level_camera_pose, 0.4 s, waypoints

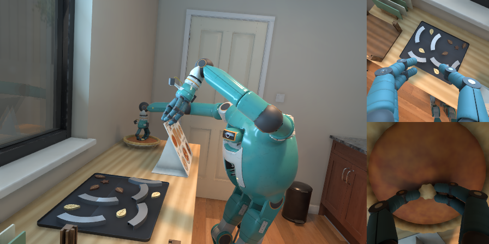R -245 457 1753, 1 100 1, 49 -2 87, 24, tips 0 -22 128, 12 19 130, -12 19 130. L -45 151 930, -50 84 -20, -35 1 94, 44, tips 0 31 146, 12 -30 146, -12 -30 146. Base. Camera 496, 2 17 99, 99 -10 0
R439614688501600501549498587024t500500500i500500500m500500500 L489538482450584480465501594044t500500500i500500500m500500500 B500500500

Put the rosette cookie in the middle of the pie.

R439614688501600501549498587031t500496500i500504500m500504500 L489538483449584481465500594044
